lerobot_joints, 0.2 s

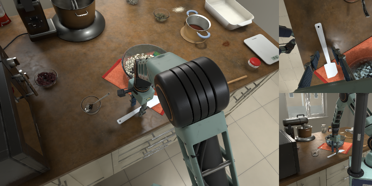R joints -56 37 -21 108 20 40 60, 398 300 38, 0 1 -100, 61 80 0, 50. Torso joints 432. Camera -9 242 818, 53 8 -85, 29 -95 9
{"j1.pos": -55.8, "j2.pos": 36.6, "j3.pos": -21.3, "j4.pos": 107.6, "j5.pos": 20.5, "j6.pos": 39.6, "j7.pos": 59.6, "grip.pos": 36, "t1.pos": 432.3}

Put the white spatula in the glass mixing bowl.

{"j1.pos": -55.8, "j2.pos": 36.6, "j3.pos": -21.2, "j4.pos": 107.8, "j5.pos": 20.6, "j6.pos": 39.2, "j7.pos": 59.5, "grip.pos": 36, "t1.pos": 432.4}
